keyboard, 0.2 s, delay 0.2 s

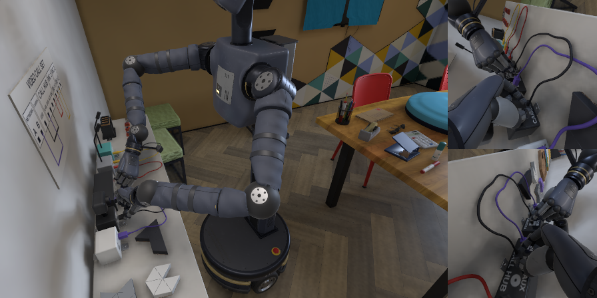R -402 666 712, -55 80 -24, 38 -2 -93, 2, tips 16 36 124, 17 61 126, 7 45 63, -10 43 56, -22 42 51. L -349 665 583, -55 82 -17, 34 3 -94, 2, tips 17 -35 124, 16 -60 126, 7 -45 63, -10 -43 56, -22 -42 51. Base. Camera 710, -1 57 82, 100 2 0

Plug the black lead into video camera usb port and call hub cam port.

R> f6 x2 L> f7 x2
